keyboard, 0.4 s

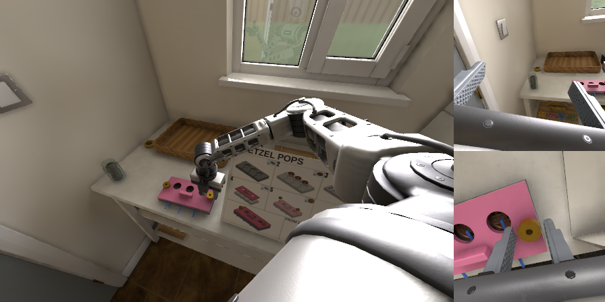R -65 517 323, 0 100 0, 94 0 -35, 38. L -518 151 -91, 6 7 100, 93 35 -8, 110. Base. Head -36 42. Camera 575, 0 67 74, 100 0 0

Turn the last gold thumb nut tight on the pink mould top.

R> a1 f3 q44
